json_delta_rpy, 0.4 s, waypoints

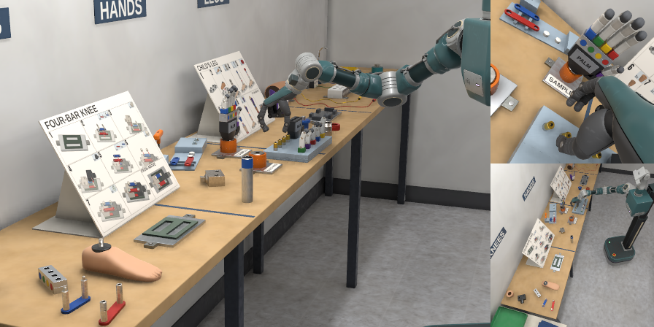R 609 -333 875, -1 1 -100, 91 -41 -2, 47, tips 15 16 124, 24 78 125, 6 78 125, -9 40 66, -21 39 59. Base. Camera 881 2037 1408, -7 -96 -26, -100 7 0

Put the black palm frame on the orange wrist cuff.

{"arm": {"position": {"x": -46.0, "y": -89.9, "z": 13.5}, "rotation": {"roll": -0.4, "pitch": 0.0, "yaw": -0.8}, "grip": 0.42, "thumb": {"thumb_x": 0.8, "thumb_y": 5.5, "thumb_z": -0.1}, "index": {"index_x": 0.0, "index_y": -3.5, "index_z": -0.2}, "middle": {"middle_x": 0.5, "middle_y": -3.3, "middle_z": -0.4}, "ring": {"ring_x": -1.0, "ring_y": 0.0, "ring_z": 0.2}, "little": {"little_x": -0.4, "little_y": 0.0, "little_z": -0.8}}, "base": {"forward": -0.1, "left": 0.1, "turn_left": 0.0}}
